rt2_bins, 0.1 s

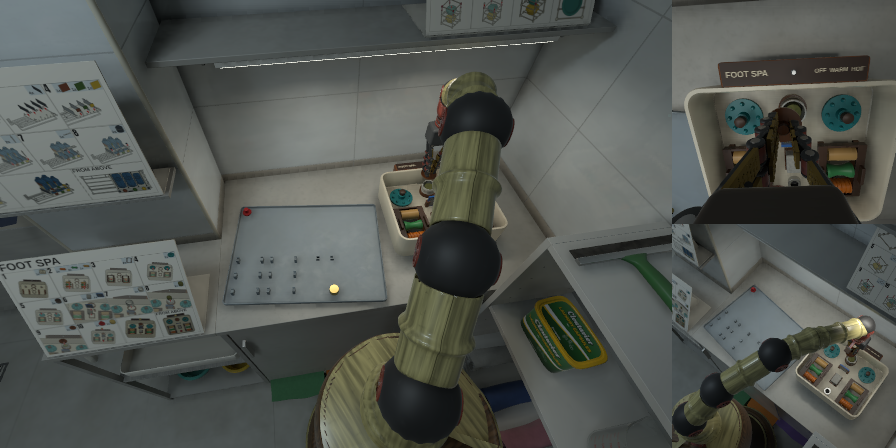R 535 -560 974, 0 1 -100, -41 -91 -1, 15. Base. Camera 39 144 1738, 50 -32 -81, -54 -84 0

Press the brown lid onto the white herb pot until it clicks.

0 128 126 120 128 128 128 238 128 128 128
